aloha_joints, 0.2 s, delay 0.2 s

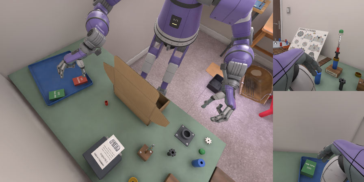R joints 22 49 -22 114 -5 -67 93, 495 -340 113, 40 5 -91, 67 -70 25, 86, tips 15 -3 125, 24 97 126, 6 97 126, -10 40 66. L joints -21 31 22 134 19 -32 67, 379 320 174, 58 -41 -71, -74 -63 -24, 54, tips 15 -12 124, 24 -81 125, 7 -81 126, -10 -40 66. Torso joints 466. Base. Camera 754 92 686, -51 -16 -85, -46 88 11
[-0.363, 0.537, 0.388, 2.342, 0.333, -0.558, 1.175, 0.56, 0.015, -0.012, 0.124, 0.024, -0.081, 0.125, 0.007, -0.081, 0.126, -0.010, -0.040, 0.066, 0.393, 0.862, -0.378, 1.995, -0.088, -1.167, 1.623, 0.89, 0.015, -0.003, 0.125, 0.024, 0.097, 0.126, 0.006, 0.097, 0.126, -0.010, 0.040, 0.066, 0.466, 0.000, 0.000, 0.000]

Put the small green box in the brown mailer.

[-0.365, 0.537, 0.388, 2.340, 0.333, -0.555, 1.175, 0.56, 0.015, -0.012, 0.124, 0.024, -0.081, 0.125, 0.007, -0.082, 0.126, -0.010, -0.040, 0.065, 0.757, 0.834, -0.470, 1.454, 0.422, -0.903, 1.248, 0.90, 0.015, -0.004, 0.125, 0.024, 0.097, 0.126, 0.006, 0.098, 0.126, -0.010, 0.040, 0.065, 0.467, 0.000, 0.000, 0.000]
